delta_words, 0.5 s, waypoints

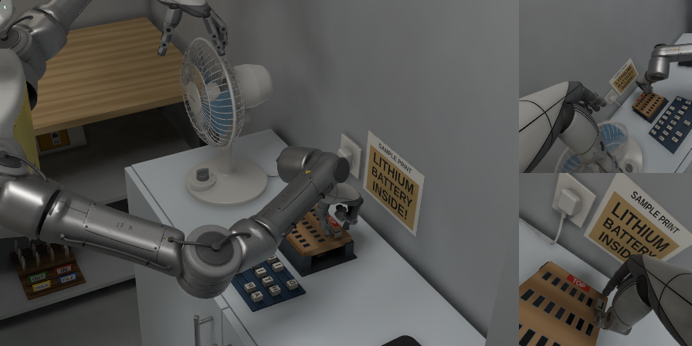R 181 1110 1440, 0 100 1, 90 -1 44, 18, tips 15 27 134, 17 74 135, 7 48 68, -11 46 61. L -135 743 1562, 0 100 0, -99 0 -16, 104, tips 9 10 133, 25 -112 135, 6 -113 135, -11 -113 131. Base. Camera 1990, 0 56 83, 100 -1 0

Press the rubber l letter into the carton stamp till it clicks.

R left 20 up 2 near 9 tipaway 0 close 12t501507499i500494499m499499512r500497510 L left 1 tipaway 0 B500500500
